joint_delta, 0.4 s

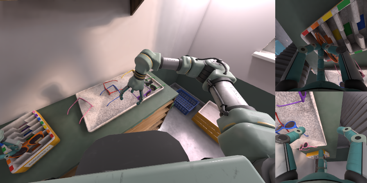R joints 85 25 -84 106 -112 92 65, 440 0 160, -10 32 -94, -96 20 17, 96, tips 0 -56 147, 48 28 147, -49 28 147. L joints 70 105 -85 113 -114 94 24, 231 547 105, -9 -9 -99, 70 70 -13, 1, tips 0 10 146, 7 -4 145, -6 -5 145. Torso joints 426. Base. Camera 102 -6 598, 65 -7 -75, -10 -99 0

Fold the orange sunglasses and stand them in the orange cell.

R500500500501500500500501t500500500i500500500m501501500 L488484451488509425530499t500501500i501500500m499500500 B500500500
